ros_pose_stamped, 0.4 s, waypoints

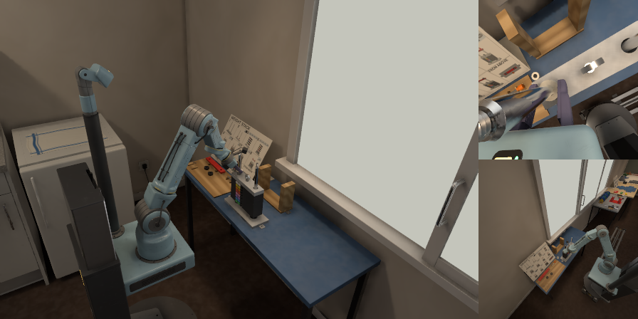R 554 133 215, 60 -22 -77, -34 -94 0, 30. Base. Camera -248 -1043 1108, 48 72 -50, 84 -54 3
pose: {position: {x: 0.5540, y: 0.1330, z: 0.2152}, orientation: {x: 0.926, y: -0.162, z: 0.335, w: 0.059}}
gripper: {position: 0.0301}
base: {forward: 0.0000, left: 0.0000, turn_left: 0.000}

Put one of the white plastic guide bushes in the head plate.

pose: {position: {x: 0.5537, y: 0.1327, z: 0.2101}, orientation: {x: 0.926, y: -0.163, z: 0.335, w: 0.059}}
gripper: {position: 0.0206}
base: {forward: 0.0000, left: -0.0002, turn_left: 0.000}
